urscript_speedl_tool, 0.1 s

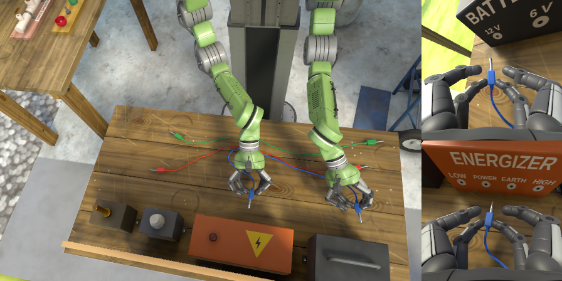R 14 964 265, -3 68 -73, -100 0 4, 32, tips 18 -23 131, 18 24 130, -18 6 145, -18 -21 149. L 333 969 215, 39 62 -68, -82 57 5, 31, tips 18 24 131, 18 -23 130, -18 -14 148, -18 13 148. Base. Camera 1041, -10 90 43, 99 12 0

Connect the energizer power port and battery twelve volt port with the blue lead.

speedl(in_tool([0.024, -0.053, 0.057, 0.09, -0.01, -0.10]), a=5) # right
rq_move(190) # right
set_thumb([0.000, 0.000, 0.000]) # right
set_index([0.000, 0.000, 0.000]) # right
set_middle([0.000, 0.000, 0.000]) # right
set_ring([0.000, 0.000, 0.000]) # right
speedl(in_tool([0.016, 0.001, 0.047, -0.19, 0.12, 0.42]), a=5) # left
rq_move(191) # left
set_thumb([0.000, 0.000, 0.000]) # left
set_index([0.000, 0.000, 0.000]) # left
set_middle([0.000, 0.000, 0.000]) # left
set_ring([0.000, 0.000, 0.000]) # left
set_base([0.000, 0.000, 0.00])
